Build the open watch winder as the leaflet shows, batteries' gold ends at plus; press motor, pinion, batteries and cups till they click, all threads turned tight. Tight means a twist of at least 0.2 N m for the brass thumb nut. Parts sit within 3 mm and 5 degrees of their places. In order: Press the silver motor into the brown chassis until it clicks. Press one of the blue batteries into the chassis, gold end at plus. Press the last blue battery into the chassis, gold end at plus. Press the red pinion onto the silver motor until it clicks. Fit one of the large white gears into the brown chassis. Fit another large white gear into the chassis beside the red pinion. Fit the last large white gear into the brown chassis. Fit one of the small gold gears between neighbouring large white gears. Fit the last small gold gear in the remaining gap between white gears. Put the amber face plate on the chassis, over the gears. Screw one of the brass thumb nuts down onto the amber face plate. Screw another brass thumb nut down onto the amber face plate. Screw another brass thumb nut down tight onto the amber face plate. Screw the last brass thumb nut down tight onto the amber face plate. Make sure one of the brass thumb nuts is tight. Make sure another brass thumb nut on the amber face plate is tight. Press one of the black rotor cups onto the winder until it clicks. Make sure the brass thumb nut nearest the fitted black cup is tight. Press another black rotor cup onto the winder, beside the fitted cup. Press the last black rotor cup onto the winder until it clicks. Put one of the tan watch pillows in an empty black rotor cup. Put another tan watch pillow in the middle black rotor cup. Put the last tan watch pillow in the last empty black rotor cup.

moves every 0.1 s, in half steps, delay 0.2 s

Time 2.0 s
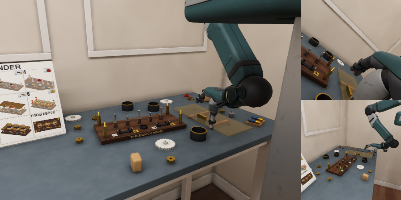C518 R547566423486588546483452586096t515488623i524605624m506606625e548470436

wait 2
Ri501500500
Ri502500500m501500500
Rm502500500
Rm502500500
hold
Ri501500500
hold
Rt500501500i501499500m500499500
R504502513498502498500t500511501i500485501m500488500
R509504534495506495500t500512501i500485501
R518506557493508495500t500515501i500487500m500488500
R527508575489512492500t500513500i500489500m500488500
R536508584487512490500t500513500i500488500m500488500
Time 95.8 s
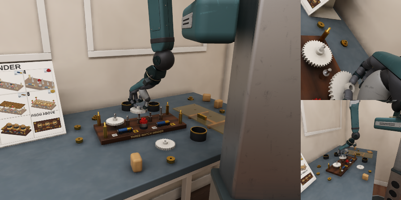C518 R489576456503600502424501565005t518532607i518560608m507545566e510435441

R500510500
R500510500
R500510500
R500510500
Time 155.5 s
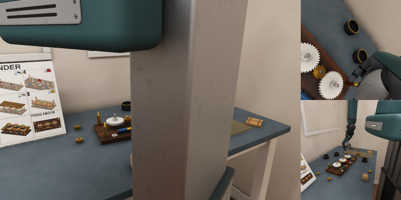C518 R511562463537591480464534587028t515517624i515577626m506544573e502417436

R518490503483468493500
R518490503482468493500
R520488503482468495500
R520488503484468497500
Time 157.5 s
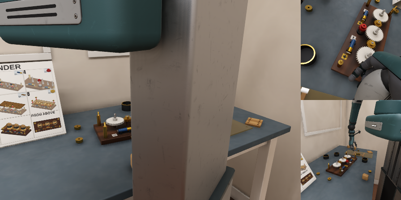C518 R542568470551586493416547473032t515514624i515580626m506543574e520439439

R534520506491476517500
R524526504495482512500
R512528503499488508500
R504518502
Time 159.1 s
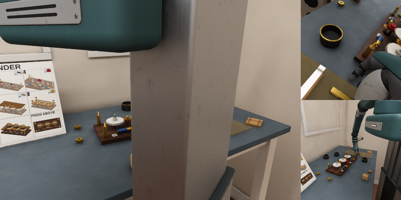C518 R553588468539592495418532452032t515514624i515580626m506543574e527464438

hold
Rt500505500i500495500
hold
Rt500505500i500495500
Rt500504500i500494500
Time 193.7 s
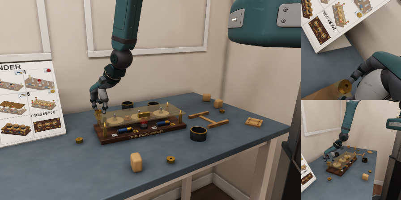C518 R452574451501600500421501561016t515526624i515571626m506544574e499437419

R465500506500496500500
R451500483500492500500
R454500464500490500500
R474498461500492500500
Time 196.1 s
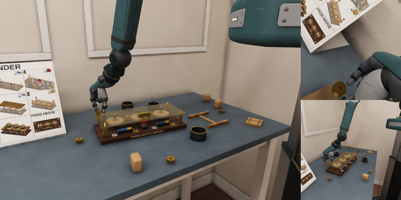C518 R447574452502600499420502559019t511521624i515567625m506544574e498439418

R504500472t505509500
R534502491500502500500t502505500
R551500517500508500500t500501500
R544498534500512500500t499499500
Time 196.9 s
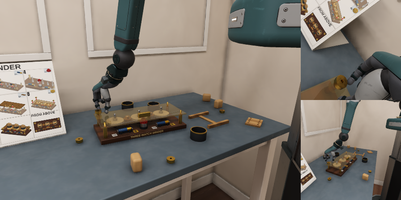C518 R452574453501600500422501562015t515526624i515569625m506544574e500438420

R454500464500490500500
R474500461500490500500
R504500472500496500500t505508499
R533500493500504500500
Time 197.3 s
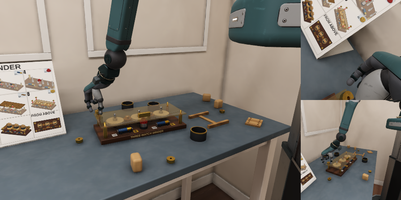C518 R444574448501600500418501557018t514523625i515568625m506544574e497440416

R551500519500510500500t501501500
R546500534500510500500
R526502539500510500500
R498500529500504500500t499500500i500494499
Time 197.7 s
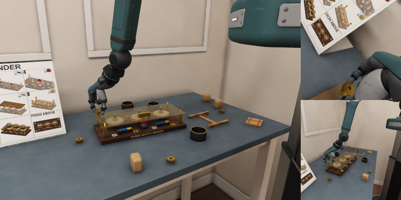C518 R452574450501600500420501561017t516526624i515572626m506544574e499438418

R464500508500496500500i500498500
R451500483500492500500
R454500464500488500500
R474498461500490500500t506504500
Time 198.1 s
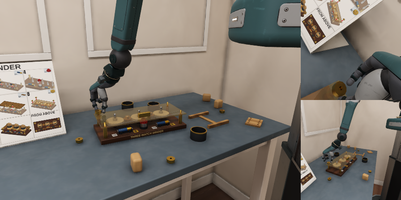C518 R447574452501600499420501560019t510522625i515568626m506544574e498440418

R502500471t507508499
R533502493500504500500t503505499
R553500518500510500500t500501500
R546498534500512500500
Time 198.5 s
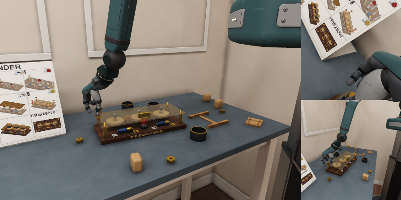C518 R447574446501600500418501557014t516526624i515568626m506544574e497438416

R526500539500510500500
R498502529500504500500i500494499
R464500508500496500500i500498499
R450500485500492500500
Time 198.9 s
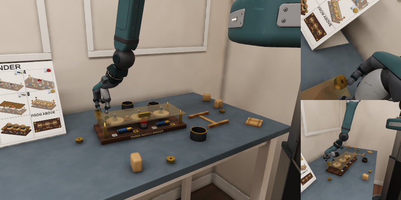C518 R452574453501600499422501562015t516526625i515568626m506544574e500438420

R454500464500488500500i500501500
R474498461500490500500
R502500471t506509499
R534502491500504500500t502505499
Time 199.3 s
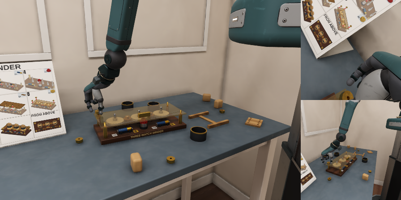C518 R444574448501600500418501557018t514522625i515568625m506544574e497440416

R551500517499510502500t500501500
R546498534500512500500
R525502541501508498500i499496499
R498502529i500494499
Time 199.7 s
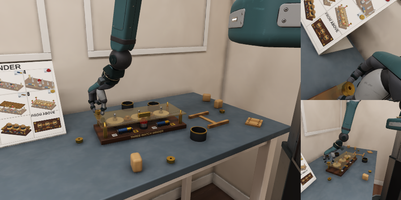C518 R452574450501600500421501561017t516526624i515573626m506544574e499438418

R465500506500498500500
R451498483500492500500i500499500
R454500464500488500500
R474500461
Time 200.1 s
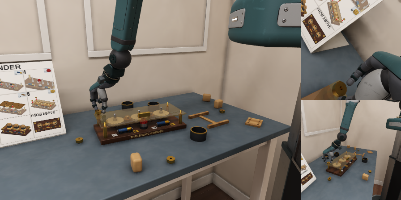C518 R447574452501600499420501560019t511522625i515567625m506544574e498440418

R504500472t505508499
R533500493500502500500
R551498517500508500500t501501499
R544500534500510500500
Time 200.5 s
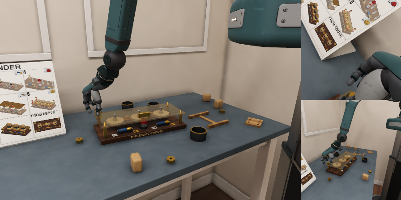C518 R447574446501600500418501557014t516526624i515568625m506544574e497438416

R525502541500510500500
R498502529t499499500i500494499
R467500507500496500500i500498500
R451500483501490498500
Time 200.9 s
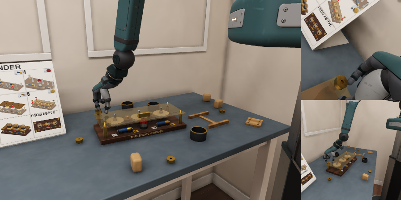C518 R452574453501600499422501562015t516526624i515568625m506544574e500439420

R454500466500488500500
R479498471t505504500
R516500496499502502500t506509500
R532500512500506500500t504507500
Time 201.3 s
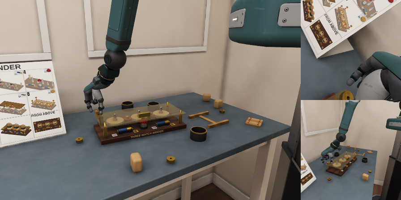C518 R444574448501600500418501557019t514521624i515568625m506544574e497440416

R522500509t501505500
Rt499501500
Rt498499500
hold
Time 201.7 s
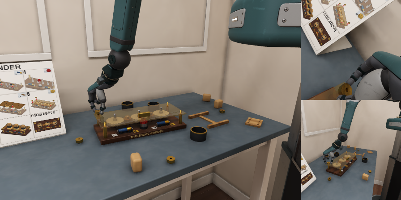C518 R449574450501600500419501559013t517528624i515568625m506544574e498439418

R510500501500502500500t499498500
R525500501500504500500
R527500508500506500500
R516500523500506500500
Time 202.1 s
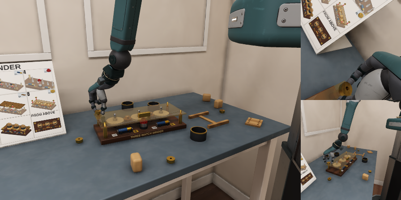C518 R451574450501600500420501560016t515526624i515570626m506544574e499438418

R495500524
R464500508500496500500
R450500485500490500500
R454500464500488500500
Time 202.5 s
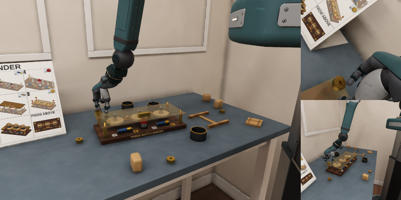C518 R449574453501600500421501561015t515525624i515568626m506544574e499439419

R474498459500492500500t504505500
R505498470t506509499
R533502493500502500500t502505499
R551500519500508500500t500501500
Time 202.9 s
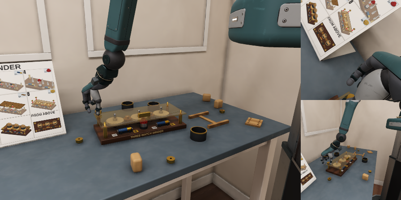C518 R445574446501600500418501557016t515525625i515568626m506544574e496439415

R544500534500512500500
R526502539500510500500
R498500529i500494499
R466498509500498500500i500498500
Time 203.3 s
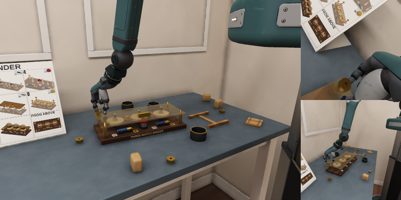C518 R453575452501600500421501562015t515526625i515569626m506544574e500438419

R451500483500492500500
R454500464500488500500
R474500461500490500500
R504500472t506508499
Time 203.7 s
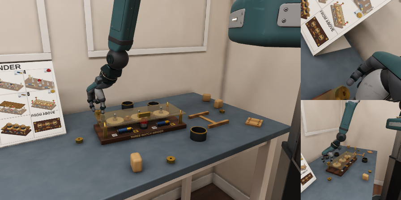C518 R445574450501600499419501558021t511519625i515568626m506544574e497440417

R533502493500504500500t503505499
R551500517499510502500t501501500
R544498534500512500500t499500500
R525500541501508498500t499499500
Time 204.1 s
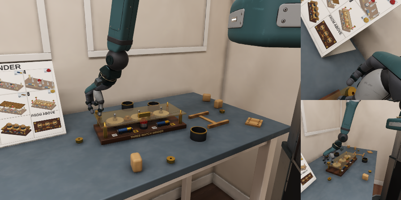C518 R450574448500600500419501559016t516527624i515571626m506544574e498438417

R498502529i500494499
R465500506500498500500i500498499
R451500483500492500500
R454500464500488500500i500501500
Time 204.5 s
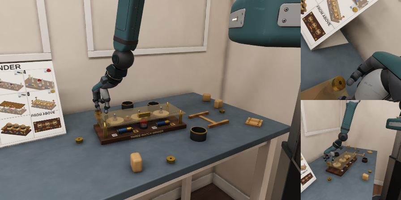C518 R449574453501600499421501561014t515526624i515567626m506544574e499439419

R476498462
R504500472t505508499
R533502493500502500500
R551500517500508500500t501501500
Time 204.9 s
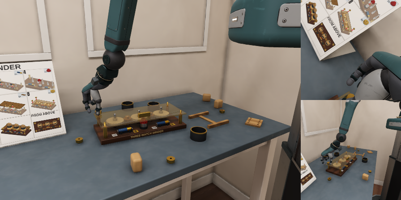C518 R445575446501600499418501557016t515525624i515568626m506544574e496439415

R544498534500510500500t499500500
R525502541500510500500i499496499
R498502529500504500500i500493499
R465500506500496500500i500497499
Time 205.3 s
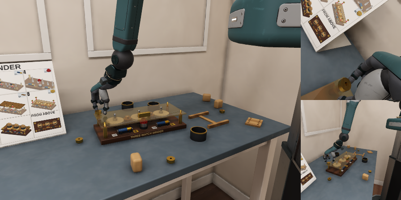C518 R453575452501600500421501562015t515526624i515570626m506544574e500438420

R451498483500492500500i500499500
R454500464500490500500
R474500461500490500500t505504500
R504500472500496500500t506508500
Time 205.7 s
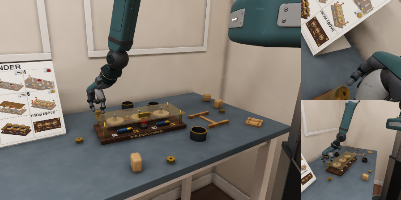C518 R445575449501600499419501558021t511519625i515568625m506544574e497440417

R533500493500504500500
R551500519500510500500t501501500
R544500534500510500500t499499500
R525502541500510500500t499499500
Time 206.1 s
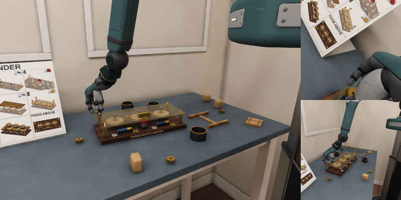C518 R450574448501600500419501559016t516527625i515571626m506544574e498438417

R501500523500504500500i500494499
R478498491500496500500
R474500476500492500500i500499500
R486500485
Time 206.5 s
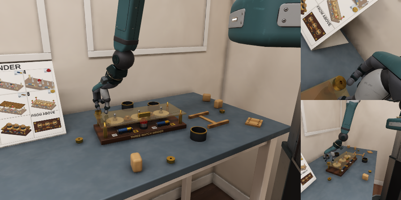C518 R451575452501600499421501561015t515526625i515567625m506544574e499439419

R497500497i500501500
hold
hold
R515500498500502500500
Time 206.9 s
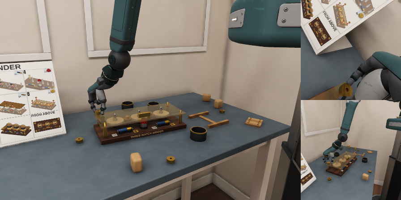C518 R449575450501600500420501559015t515526625i515568625m506544574e498439418

R530500503500504500500
R526498518500506500500i500499500
R508500529
R478500517500500500500i500497500
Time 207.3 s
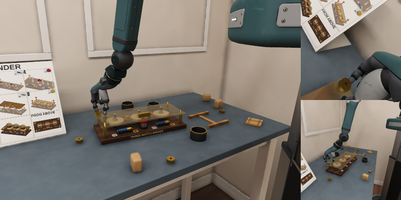C518 R453575451501600500421501562016t515526625i515570626m506544574e500438419

R454500495500494500500
R452500473500490500500
R463500462500490500500
R495498482500498500500t506508499
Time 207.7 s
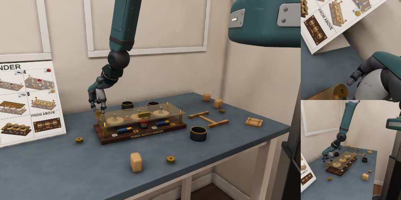C518 R446575451501600500419501559021t511519625i515568626m506544574e498440417

R529500507500504500500t504508499
R532500512500506500500t501503500
Rt499501500
R500500500t499499500
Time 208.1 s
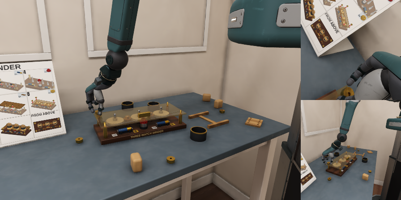C518 R449575450501600499419501559014t517527624i515568626m506544574e498439418

Rt499499500
Rt499505500i500494500
Rt499505500
Rt499505500i500493500
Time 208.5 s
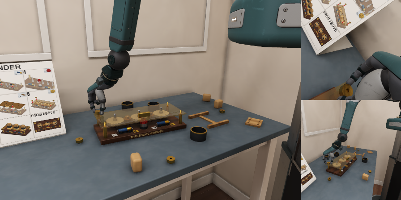C518 R449575450501600499420501559013t516527624i515567626m506544574e498439418

Rt500502499i500496499
Rt500507498i501492497m500500498
Rt501511497i502488496m500500497
Rt501512497i502487496
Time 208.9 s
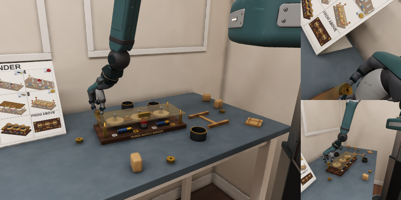C518 R449575450501600499420501559010t515529624i515564626m506544573e498439418

Rm500500497
Rm500500497
Rm500500497
Rm500500497
hold
Rm500500497
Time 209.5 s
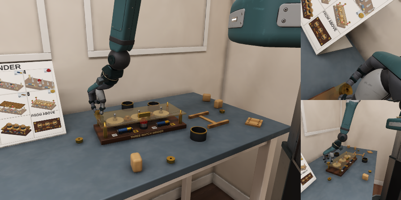C518 R449575450501600499420501560009t515530624i515564626m506544568e498439418

hold
Rm500500497
hold
Rm500501497
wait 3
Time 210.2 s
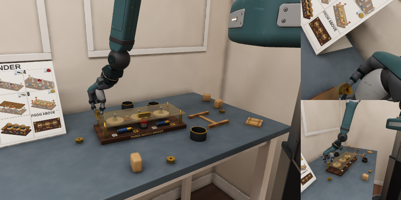C518 R449575450501600499420501560010t515530624i515564626m506545563e498439418

Rt501506498i501494498m500500501
Rt500496500i500504500m500500503
Rt498495500i501505500
Rt493497500i506503500m500500503
Rt488502500i512498500
Rt486506500i514494500m500499502
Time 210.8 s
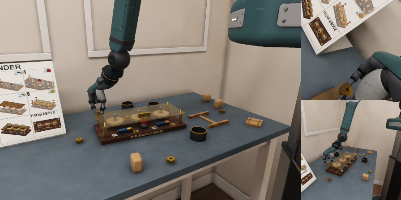C518 R449575450501600499420501559015t514526624i516567625m506545565e498439418

Rt490508500i510492500
Rt498509500i502491499m500500502
Rt506512499i495488497
Rt510513498i493487496
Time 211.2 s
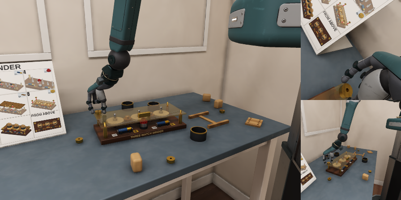C518 R449575450501600499420501559006t500531624i531561626m506544567e498439418

Rt511508499i494491497m500500501
Rt511507499
Rt511507499i494491497
Rt511508498
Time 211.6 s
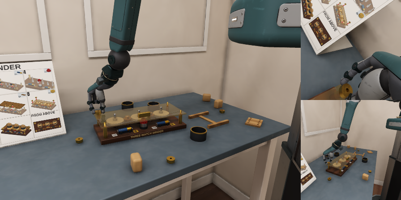C518 R449575450501600499420501560001t503535624i527559626m506545569e498439418

Rt512509497i494491496
Rt512510497i494490496
Rt513511497
Rt512512496i496488496
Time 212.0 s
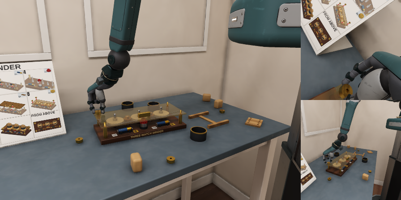C518 R448575450501600499420501559006t506532624i523561626m506545569e498439418

hold
Rt505499500i497501500m500500501
Rt503496500i498504500
Rt502496500i499505500
